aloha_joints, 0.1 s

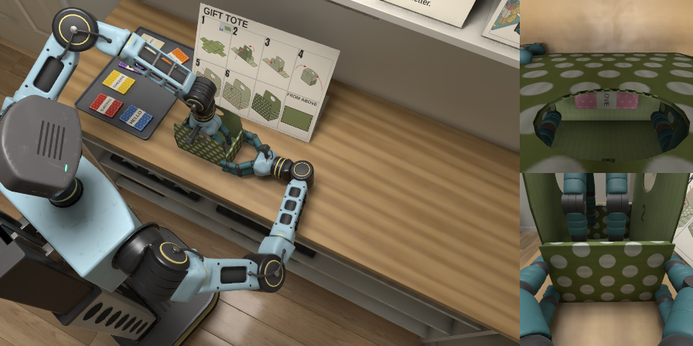R joints 36 32 -42 73 126 -82 -2, 463 -58 833, -25 95 -17, 97 26 0, 103, tips 19 -58 131, 19 61 131, -19 60 132, -19 -58 132. L joints 123 9 -129 98 -56 58 172, 434 19 854, 0 0 -100, -25 97 0, 100, tips 19 58 131, 19 -58 131, -19 -58 131, -19 58 132. Torso joints 603. Base. Camera 69 -489 1929, 32 27 -91, 66 -75 1
[2.151, 0.149, -2.256, 1.712, -0.978, 1.004, 3.004, 0.89, 0.019, 0.058, 0.131, 0.019, -0.058, 0.131, -0.019, -0.058, 0.131, -0.019, 0.058, 0.132, 0.634, 0.563, -0.737, 1.273, 2.205, -1.423, -0.035, 0.92, 0.019, -0.058, 0.131, 0.019, 0.061, 0.131, -0.019, 0.060, 0.132, -0.019, -0.058, 0.132, 0.603, 0.000, 0.000, 0.000]

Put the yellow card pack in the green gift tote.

[2.239, 0.237, -2.224, 1.768, -0.939, 1.080, 2.970, 0.89, 0.019, 0.058, 0.131, 0.019, -0.058, 0.131, -0.019, -0.058, 0.131, -0.019, 0.058, 0.132, 0.633, 0.562, -0.737, 1.270, 2.204, -1.424, -0.037, 0.79, 0.019, -0.028, 0.134, 0.019, 0.016, 0.132, -0.019, 0.017, 0.133, -0.019, -0.019, 0.132, 0.602, 0.000, 0.000, 0.000]
